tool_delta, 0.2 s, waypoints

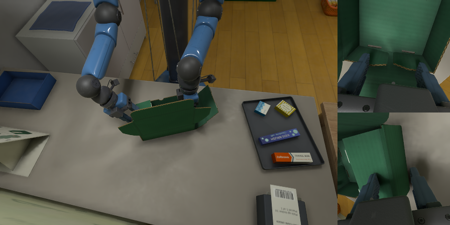R -204 638 344, 46 89 -5, -88 44 -18, 54. L 26 641 385, 1 100 0, -17 0 98, 80. Base. Camera 719, -8 87 49, 100 9 0

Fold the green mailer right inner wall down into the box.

R501496509497499500501 L499500512498501500501 B500500500
